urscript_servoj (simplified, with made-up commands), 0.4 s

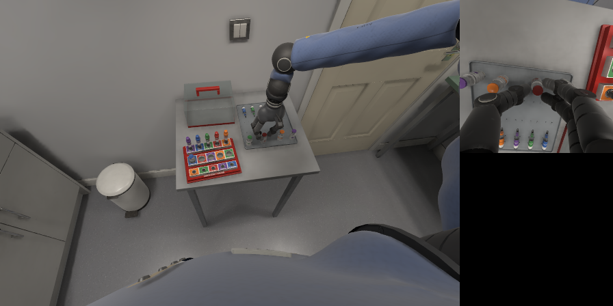R joints 91 44 -118 108 -62 -6 58, 682 -252 913, -1 5 -100, -7 100 5, 19, tips 0 -22 177, 15 20 178, -15 20 178. Torso joints 869. Base. Head -8 57. Camera 126 -17 1671, 53 -7 -84, -14 -99 0
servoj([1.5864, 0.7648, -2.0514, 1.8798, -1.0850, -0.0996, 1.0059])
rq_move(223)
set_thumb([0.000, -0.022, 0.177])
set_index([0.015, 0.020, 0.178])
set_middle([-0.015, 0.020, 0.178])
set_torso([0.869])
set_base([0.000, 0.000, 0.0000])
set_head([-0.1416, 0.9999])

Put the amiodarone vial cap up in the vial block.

rq_move(244)
set_thumb([0.000, -0.017, 0.177])
set_index([0.015, 0.012, 0.178])
set_middle([-0.015, 0.012, 0.178])
set_base([0.000, 0.000, -0.0001])
set_head([-0.1416, 0.9970])
